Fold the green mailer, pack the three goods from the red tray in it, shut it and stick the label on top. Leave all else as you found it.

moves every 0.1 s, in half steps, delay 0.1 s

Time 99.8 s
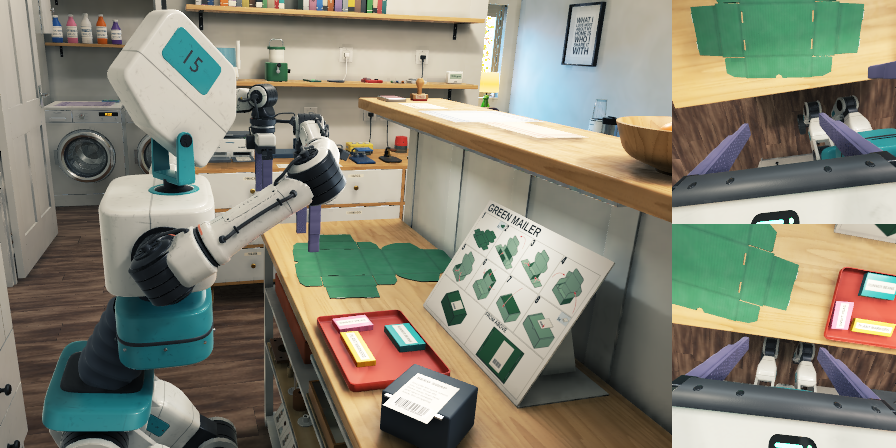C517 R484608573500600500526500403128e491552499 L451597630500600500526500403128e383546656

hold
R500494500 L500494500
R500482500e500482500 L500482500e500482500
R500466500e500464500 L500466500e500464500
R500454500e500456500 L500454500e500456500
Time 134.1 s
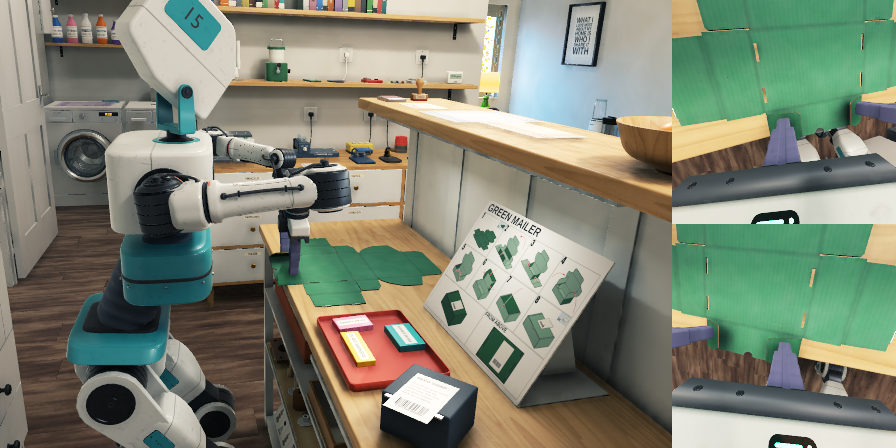C517 R474642605495598520522521405000e496562519 L465642643505598480522479405000e401573701

R499514506 L500514493
R499504503500500500500 L501502497
R501484494e500486493 L500482507
R505464482e500470478 L497464518
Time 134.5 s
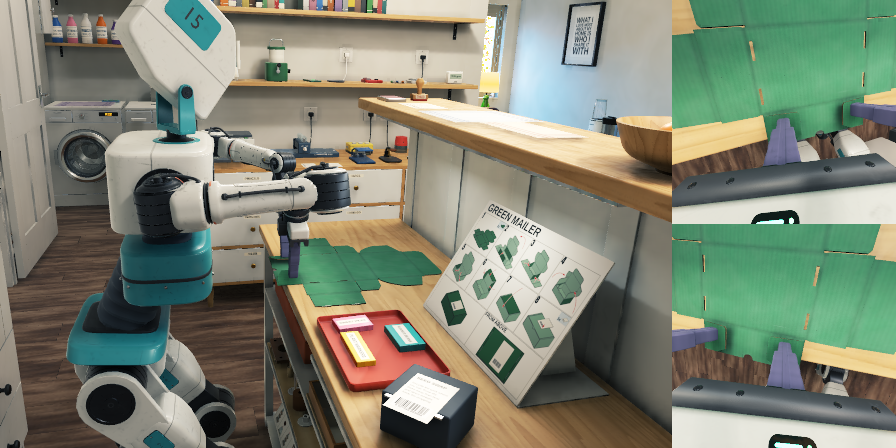C517 R474644606495598520522521405000e496564521 L465643642505598480522479405000e402573701

R509456466e502472463 L493456533
R510458453 L489460545501500502500
R514470441496500500500 L486472559504500502500
R515484438492500498500 L484484565507500503500
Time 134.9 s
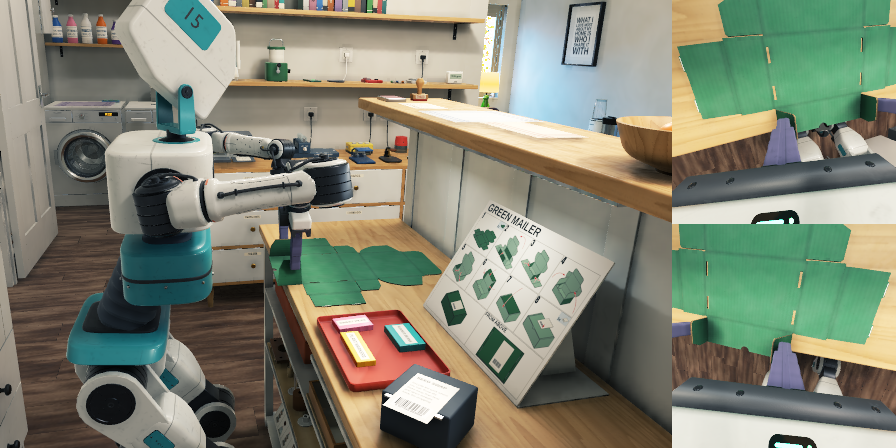C517 R476635597495598520522521405000e496558513 L464635650505598480522480405000e396571701

R509494459 L491492541
L497498514
hold
hold
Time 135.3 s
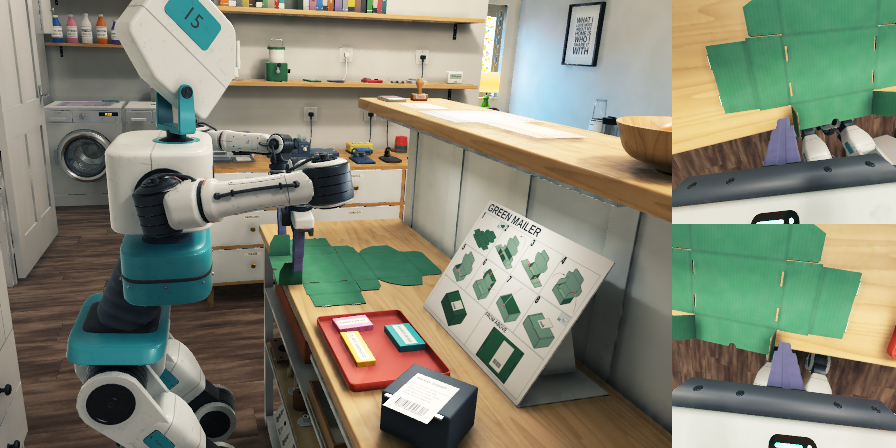C517 R478633590496598517522518404000e496556506 L462633657504598482522482404000e391571701

hold
R533506477494500499500 L520508535507500500500
R567514457489500498500 L541516568513500501500
R585518462487500499500 L560518571512500504500
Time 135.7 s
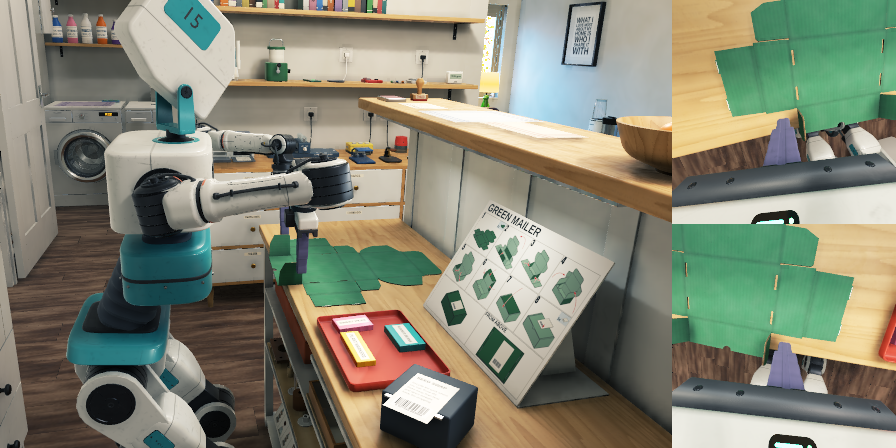C517 R482634587497599514522514404000e496557505 L465634663504599486522486404000e392571701

R590518478486500497500e500504504 L571516559512500504500
R591516494488500496500e501502523 L580516546511500502500
R591514508492500495500e502508532 L585516536510500501500
R591514513493500497500e501514535 L588514529509500499500
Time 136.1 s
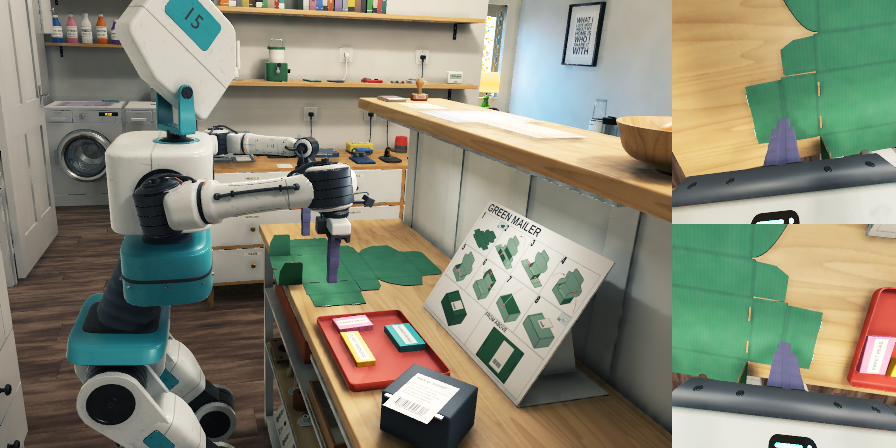C517 R502638583498600505523505403000e497558505 L481638675501600493522493403000e406572700

R592514515496500498500e501518542 L589514528507500500500
R591514513495500496500e500522548 L590514530507500500500
R584514513495500496500e496518550 L584514527507500500500
R550508508 L551508517
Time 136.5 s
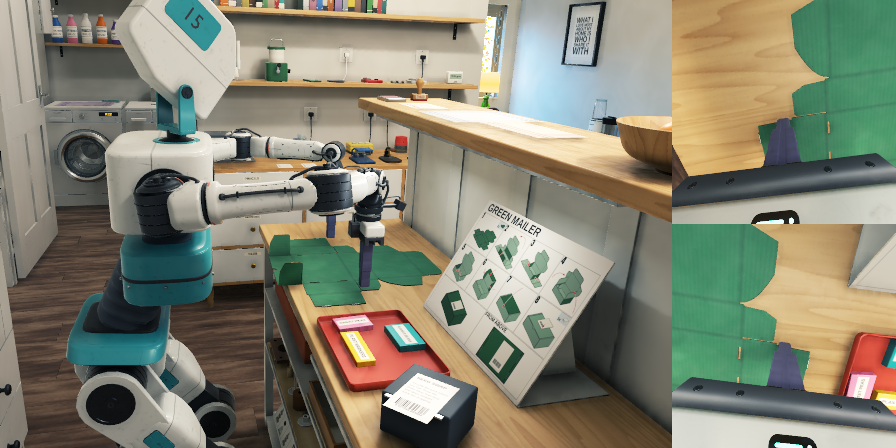C517 R522641586499600501523501403000e497562514 L500641681499600498522498403000e424573695

R518502505
L503498501
hold
hold
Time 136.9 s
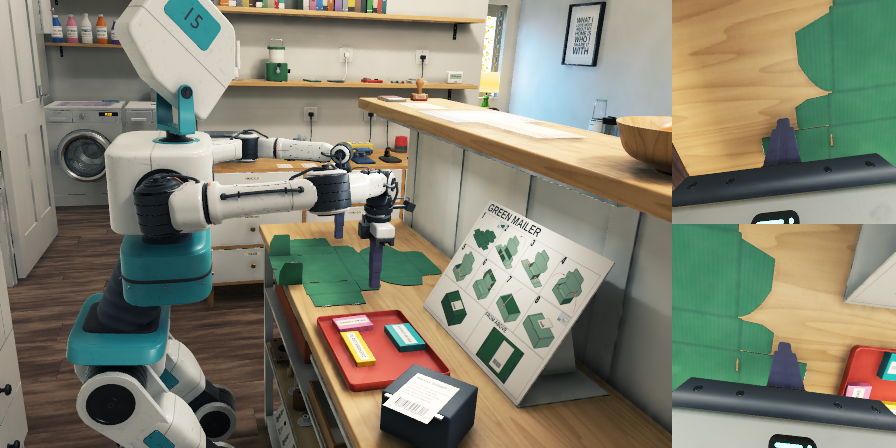C517 R526642586500600500523500403000e496564518 L504642682499600500522500402000e430573692

hold
R494518506500502500500 L501518490
R490534511 L501534480
R492528510 L501528483
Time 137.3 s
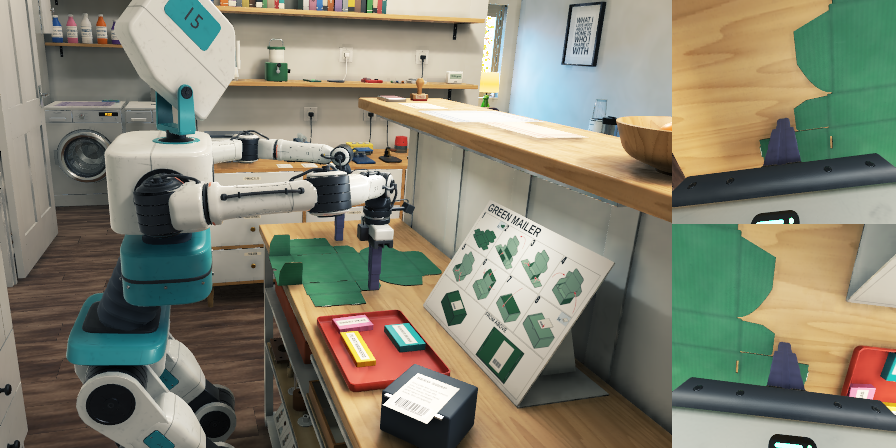C517 R526644587500600500522500402000e496565519 L504644681499600500522500402000e430574692

R497510507 L501512490
R498502511 L502502489
R495502515 L504502483
R496498509 L504498488
